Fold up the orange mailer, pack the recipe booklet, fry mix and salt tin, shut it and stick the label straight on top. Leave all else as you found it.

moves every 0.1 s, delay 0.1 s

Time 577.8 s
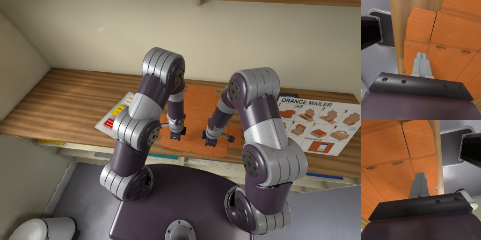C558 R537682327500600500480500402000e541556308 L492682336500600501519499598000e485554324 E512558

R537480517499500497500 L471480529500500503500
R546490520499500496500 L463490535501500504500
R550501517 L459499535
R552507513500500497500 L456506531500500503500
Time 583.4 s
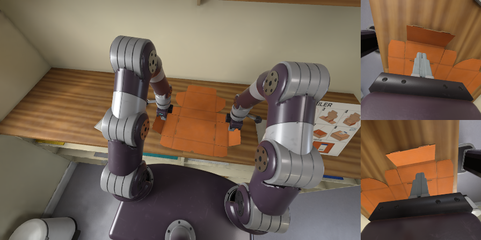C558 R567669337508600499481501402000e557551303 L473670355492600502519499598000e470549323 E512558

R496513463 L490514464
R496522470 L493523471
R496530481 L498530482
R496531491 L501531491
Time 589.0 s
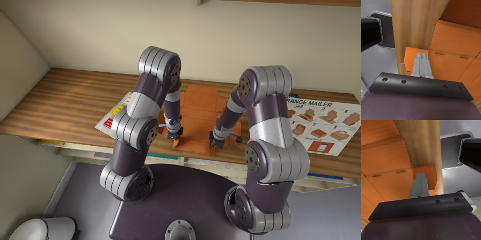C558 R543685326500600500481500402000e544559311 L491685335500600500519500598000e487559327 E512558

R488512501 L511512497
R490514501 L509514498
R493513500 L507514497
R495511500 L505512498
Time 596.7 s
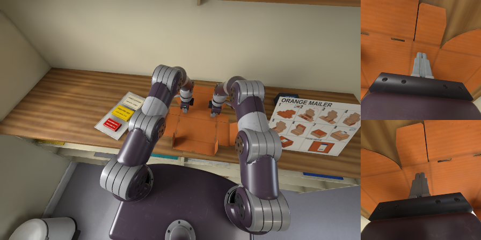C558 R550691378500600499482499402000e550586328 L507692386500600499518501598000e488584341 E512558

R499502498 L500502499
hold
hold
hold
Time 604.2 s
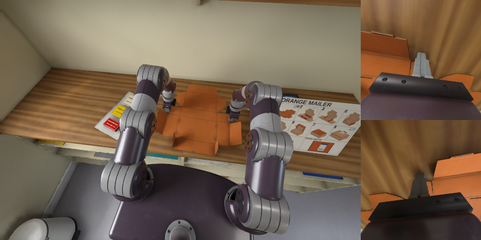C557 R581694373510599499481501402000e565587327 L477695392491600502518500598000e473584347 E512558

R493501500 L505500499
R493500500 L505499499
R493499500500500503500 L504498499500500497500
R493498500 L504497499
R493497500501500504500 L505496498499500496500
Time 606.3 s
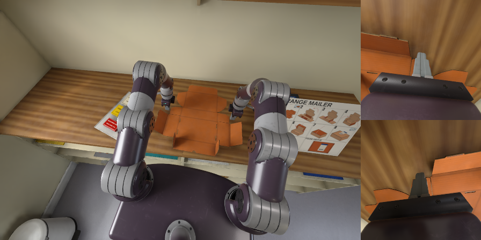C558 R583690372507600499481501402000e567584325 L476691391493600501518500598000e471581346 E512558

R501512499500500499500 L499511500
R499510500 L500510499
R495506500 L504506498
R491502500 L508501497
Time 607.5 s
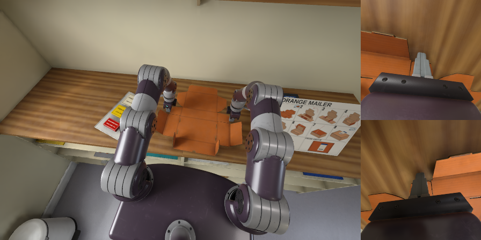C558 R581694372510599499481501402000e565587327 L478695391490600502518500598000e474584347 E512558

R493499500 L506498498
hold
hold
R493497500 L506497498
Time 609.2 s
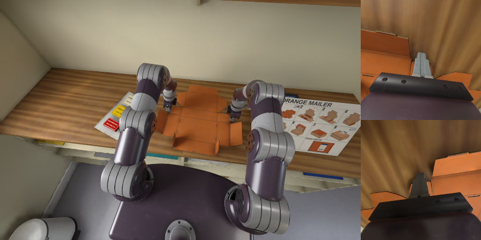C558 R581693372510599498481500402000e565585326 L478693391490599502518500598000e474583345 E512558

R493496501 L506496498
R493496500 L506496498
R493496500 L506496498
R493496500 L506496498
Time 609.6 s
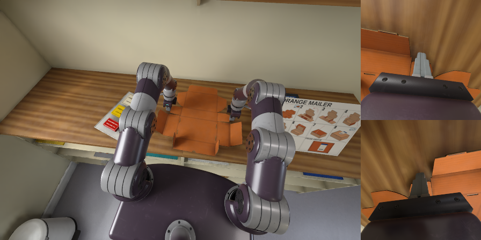C558 R581691372510599499481501402000e565584325 L478691391490600502518500598000e474581345 E512558

R493495500 L506495498
R493494500 L506494498
R493494500 L506494498
R493495500 L505495498
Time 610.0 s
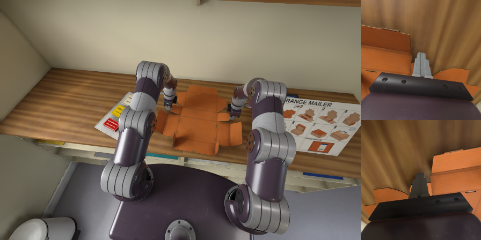C558 R580688373509600499481501402000e564582325 L479689391491600502518500598000e474579345 E512558

R494497500 L504497498
hold
hold
hold
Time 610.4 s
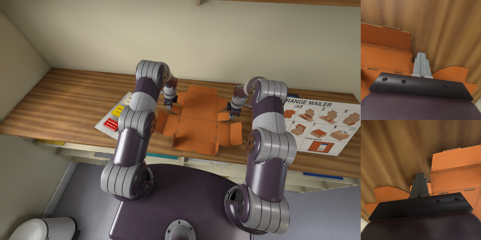C558 R579687373509600499481501402000e564581325 L480688391491600502518500598000e474579344 E512558

R495498500 L504498498
R493495500 L506495498
R492493501 L507492498
R490491501 L508490498
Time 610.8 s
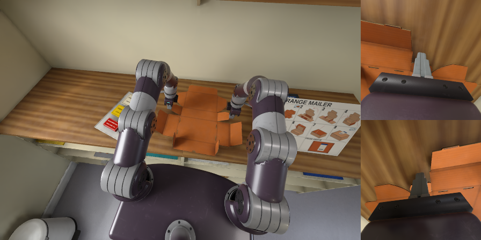C558 R578685373509600499481501402000e563580324 L481685391492600502518500598000e475577343 E512558

R485487502 L513487497
R480486502 L518485496
R476493503500500503500 L523492494499500497500
R473500504501500504500 L526501494499500496500
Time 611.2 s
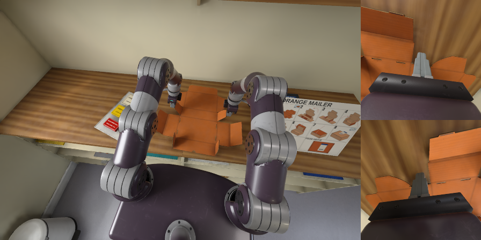C558 R571680374507600499481501402000e559576324 L489680389493600501518500598000e478574341 E512558

R471505505501500505500 L529506494499500496500
R470507505501500505500 L530506494499500495500
R471510505 L529509493500500496500
R472515504500500502500 L527514494500500497500
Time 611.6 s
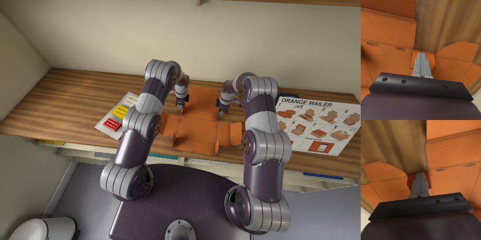C558 R558684377502600500481500402000e553579325 L501684387499600500518500598000e484577340 E512558

R479515503 L520516496
R487515502501500501500 L513516497
R493513500 L507513497
R496509499 L504509498
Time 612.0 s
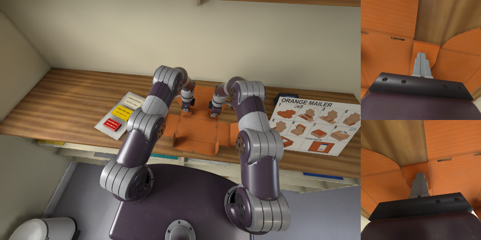C558 R551691378501600500481501402000e550585327 L508691385500600500518500598000e488583341 E512558

R498505499 L502504498
R499501499
hold
hold
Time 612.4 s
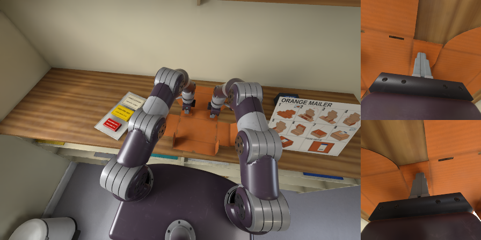C558 R551692378500600501481501402000e550586327 L509692385500600500518500598000e489584341 E512558

hold
hold
hold
L499499499
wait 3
R498477498 L501480498
R496456497 L501460497
R489454489 L499454490
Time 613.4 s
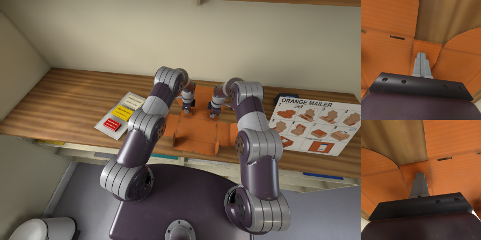C558 R550686377500600501481501402000e549579324 L509686385500600500518500598000e488577338 E512558

R482464480499500500540 L495460483
R474484472499500500540 L488474473
R468503467499500500540 L482489464499500500540
R467518469499500500540 L480497458499500500540
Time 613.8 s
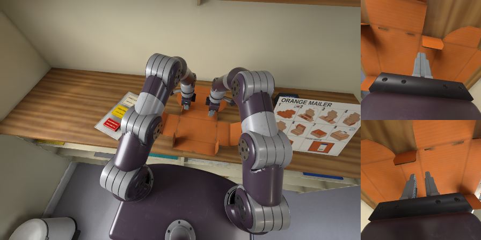C558 R541675369501600501481501402049e543568319 L505673376501600501518499598000e485563331 E512558

R468527474500500500540 L481499456499500501540
R470530478500500501516 L484500455499500501540
R474528481 L485500455499500500540
R485523488 L485501455499501500516
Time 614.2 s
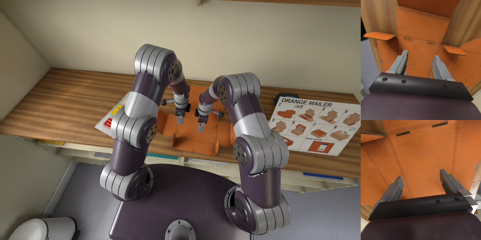C558 R527687358501600500481501402094e534573319 L498672357500600500518500598089e482554324 E512558

R495517495500500500500 L485501455
R500513499 L486501457
R501510499 L488500463
R500507499 L493500478
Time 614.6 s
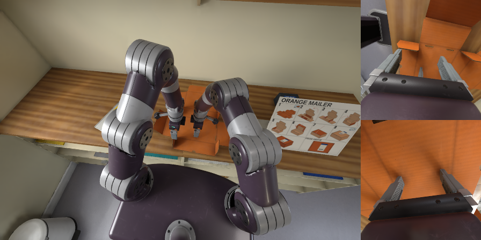C558 R525694356501600500481500402094e533577321 L491673339500600500519500598094e481549318 E512558

R500507499 L498500492
L500500499
hold
hold
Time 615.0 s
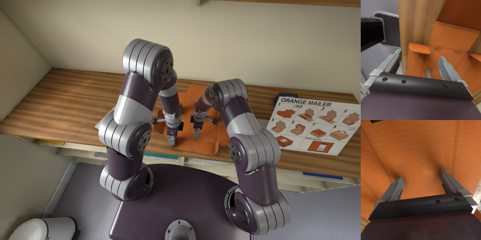C557 R525694357501600500481500402094e533578322 L490673336500600500519500598094e481549318 E512558

hold
hold
hold
L500500501
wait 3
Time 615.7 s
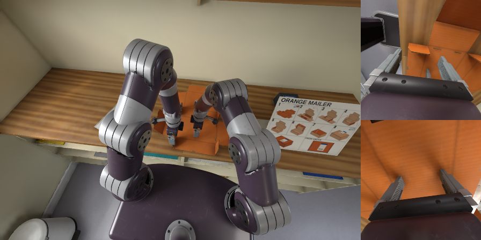C557 R525694357501600500481500402094e533578322 L490673336500600500519500598094e481549319 E512558

L498517500501499500500
L495533500
L497524504
L500506509500500500496
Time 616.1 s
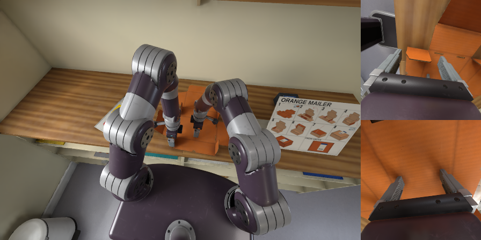C557 R525694357501600500481500402094e533578321 L489682337500600500518500598094e483556325 E512558

L502494511
L502487512500500500489
L503484517
R501508499 L504485522501500500491
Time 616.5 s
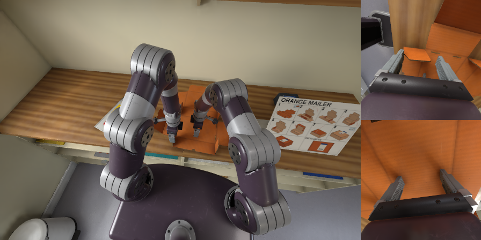C557 R525694357501600500481500402093e533578322 L489678342500600499518501598083e481554324 E512558

L505489528
L506494534
L507501537
L506508537
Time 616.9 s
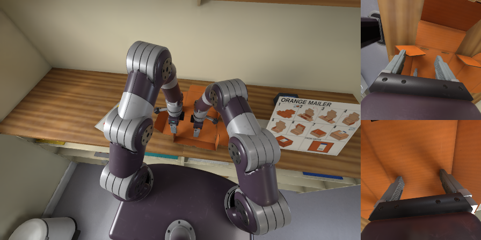C557 R525694358500600500481500402093e533578322 L492673354500600498518502598075e480554326 E512558

L505513533
R500504498501500500461 L505516527
R499488493 L503515520
R496470488 L501512512
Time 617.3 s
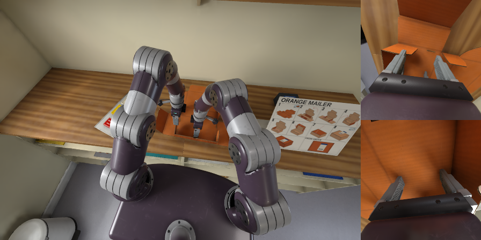C558 R524692355500600500481500402061e533576320 L494677366500600498518502598073e480561331 E512558

R494456487 L500507504
R494454484
R494461478
R493470472
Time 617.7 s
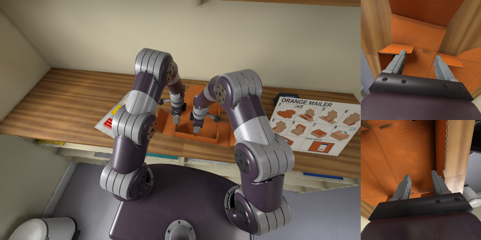C558 R522674349500600501481501402054e533560310 L494678368500600499518501598073e481562332 E512558

R493484464
R493501462
R496521476
R499537493
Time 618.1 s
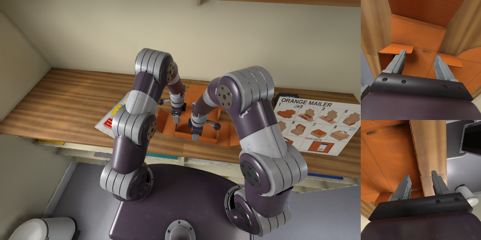C557 R519675335501600501481501402054e530556305 L494678368500600500518500598073e481562333 E512558

R501544503
R502542506500500500470
R502526504
R501508501
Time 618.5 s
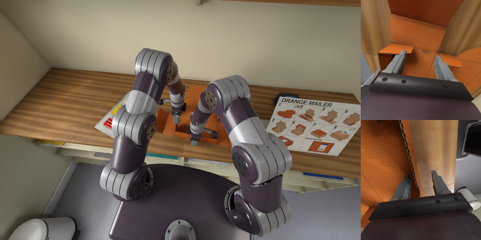C558 R520692337501600500481500402025e527569312 L494678368500600499518501598073e481562332 E512558

R500500500
hold
R500500500500500500476
hold
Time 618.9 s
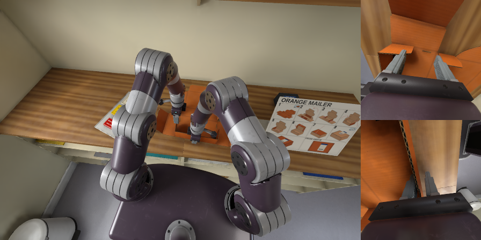C558 R520692337500600500481500402007e527570313 L494679368500600499518501598074e481562332 E512558

hold
L500502498
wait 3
R500502499
R500503499
hold
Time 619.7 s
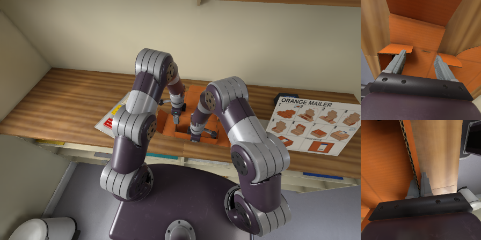C558 R520692338500600500480501402007e527570313 L494679368500600500518500598074e481562333 E512558

hold
L500489498
R499504498 L500477501501500500521
R496504495 L499479518
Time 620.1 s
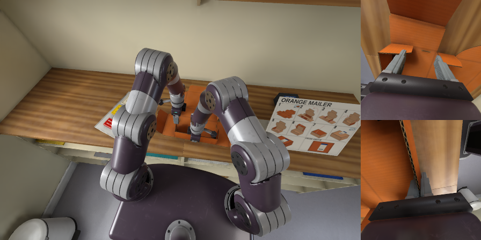C558 R520692337500600501480501402007e527570313 L494675367500600500518500598075e480559330 E512558

R492504491 L498489537500501500500
R490504489 L500497544
R490504489 L504502541
R494504491 L504515524
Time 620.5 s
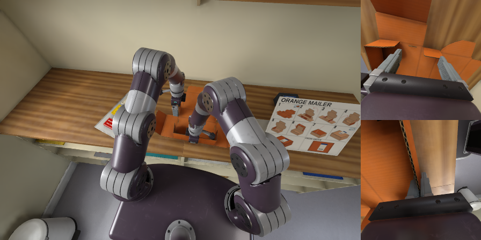C558 R516692335500600502480502402007e524569311 L494671383500600499519501598094e479567337 E512558

L501527506
L499527496
L499521491
L499511489
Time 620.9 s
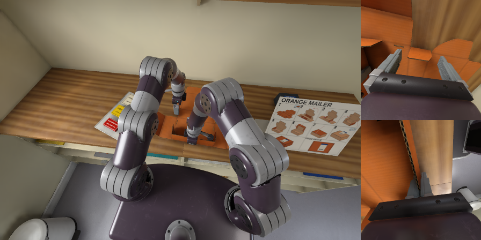C558 R515692334500600502481502402007e524569311 L495682386500600500519500598094e480574340 E512558

L498503488
L498494487
L498487485500501500496
L497483481
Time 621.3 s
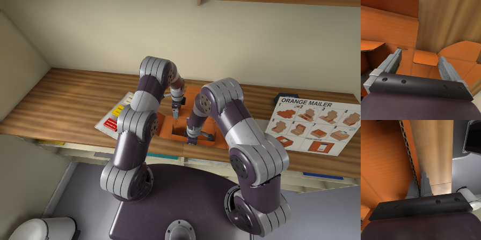C558 R515692333500600501481501402007e524569311 L494682381500600501519499598094e480569338 E512558

L495484476499500500490
L495487473
L494492470498500501490
L494499467
